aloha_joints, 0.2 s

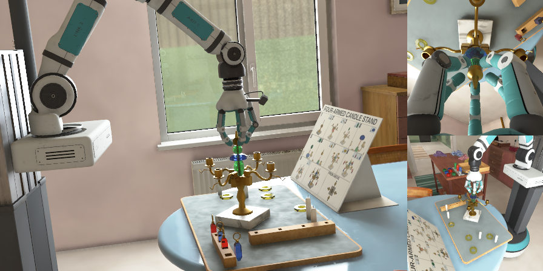R joints -12 23 110 0 47 -168, 547 108 266, 0 0 -100, -100 0 0, 36, tips 0 -26 146, 25 -8 147, 15 21 147, -15 21 147, -25 -8 147. Torso joints 707. Base. Camera 434 -1369 543, 1 99 -17, 100 -3 -9
[-0.216, 0.403, 1.912, 0.001, 0.828, -2.927, 0.23, 0.000, -0.026, 0.146, 0.025, -0.008, 0.147, 0.015, 0.021, 0.147, -0.015, 0.021, 0.147, -0.025, -0.008, 0.147, 0.707, 0.000, 0.000, 0.000]

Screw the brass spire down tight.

[-0.216, 0.403, 1.912, 0.002, 0.829, -2.927, 0.18, 0.000, -0.022, 0.146, 0.020, -0.007, 0.147, 0.012, 0.017, 0.147, -0.012, 0.016, 0.147, -0.020, -0.007, 0.147, 0.707, 0.000, 0.000, 0.000]
